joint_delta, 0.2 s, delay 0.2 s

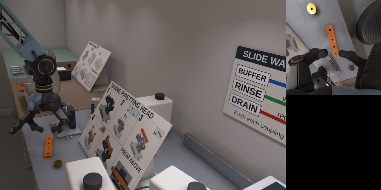R joints 40 39 32 115 -37 36 -142, 630 -150 74, 1 -2 -100, -94 35 -1, 30, tips 0 -28 158, 30 122 159, 0 26 160, -30 125 157. Torso joints 477. Camera 636 -1048 592, 38 85 -37, 92 -37 8

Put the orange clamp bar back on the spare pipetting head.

R522545521494448497375499t500500500i500503497m500500500r500499500
